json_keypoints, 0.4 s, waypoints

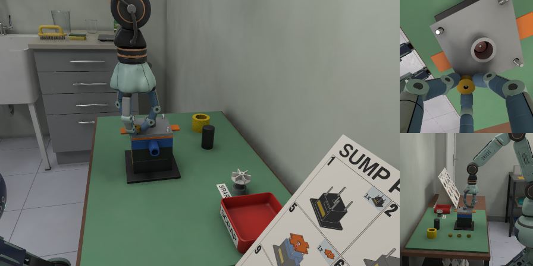R 361 3 146, 0 0 -100, 59 -81 0, 19, tips 0 -18 147, 15 9 146, -15 9 146. Base. Camera 331 -611 435, 26 86 -45, 96 -26 6
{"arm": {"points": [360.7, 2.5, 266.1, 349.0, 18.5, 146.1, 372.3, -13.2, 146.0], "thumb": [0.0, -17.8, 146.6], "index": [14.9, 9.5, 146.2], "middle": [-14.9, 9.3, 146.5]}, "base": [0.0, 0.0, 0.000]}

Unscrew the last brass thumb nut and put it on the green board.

{"arm": {"points": [360.4, 2.5, 265.9, 348.3, 2.8, 145.9, 372.5, 2.5, 146.0], "thumb": [0.0, -6.5, 141.8], "index": [3.0, 1.9, 139.8], "middle": [-1.4, 0.0, 139.0]}}
